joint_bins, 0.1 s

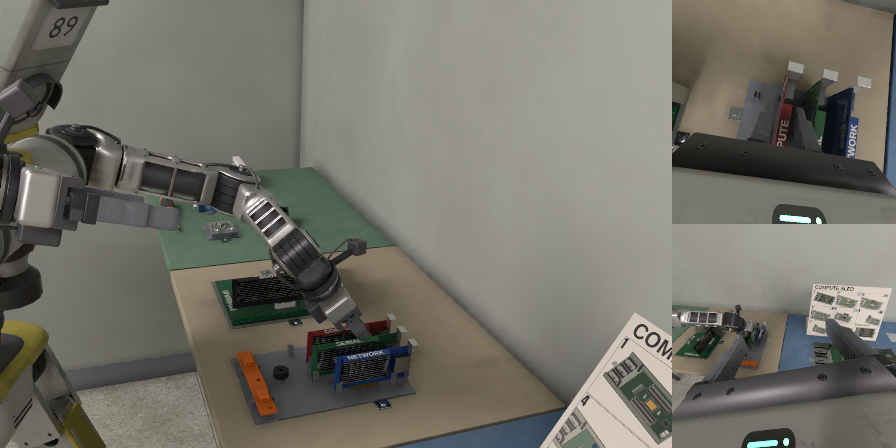R joints 8 75 52 140 -80 71 10, 337 -254 418, 83 48 -29, 54 -81 22, 110. L joints 73 22 -82 88 -143 92 85, 570 122 68, 53 28 -80, 38 -92 -7, 27. Torso joints 415. Base. Camera 542 -867 665, -2 93 -38, 100 4 5

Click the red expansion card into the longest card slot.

128 128 128 128 128 128 128 255 127 128 128 128 128 127 129 63 128 128 128 128
